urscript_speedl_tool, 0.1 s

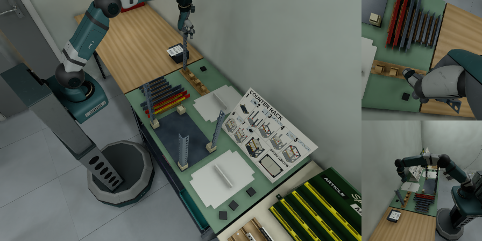R 68 685 1010, 67 74 10, -74 68 -2, 0, tips 51 58 111, 20 39 115, 5 41 112. Base. Camera 1908, 0 84 54, 100 0 0

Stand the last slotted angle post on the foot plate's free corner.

speedl(in_tool([-0.295, 0.025, 0.008, -0.04, -0.45, -0.55]), a=5)
rq_move(255)
set_thumb([0.000, 0.000, 0.000])
set_index([0.000, 0.000, 0.000])
set_middle([0.000, 0.000, 0.000])
set_base([0.000, 0.000, 0.00])
